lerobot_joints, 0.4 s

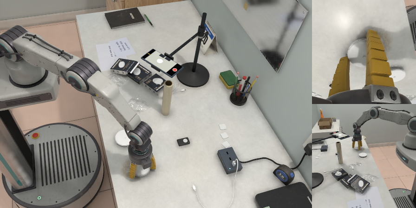R joints 50 78 53 50 60, 419 -431 16, 0 0 -100, -94 35 0, 78. Torso joints 530. Camera 273 -980 1123, 21 59 -78, 96 -28 4
{"j1.pos": 50.2, "j2.pos": 77.6, "j3.pos": 52.6, "j4.pos": 49.8, "j5.pos": 60.0, "grip.pos": 77, "t1.pos": 529.5}

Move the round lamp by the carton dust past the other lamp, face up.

{"j1.pos": 50.2, "j2.pos": 74.2, "j3.pos": 54.8, "j4.pos": 51.2, "j5.pos": 60.1, "grip.pos": 69, "t1.pos": 529.5}
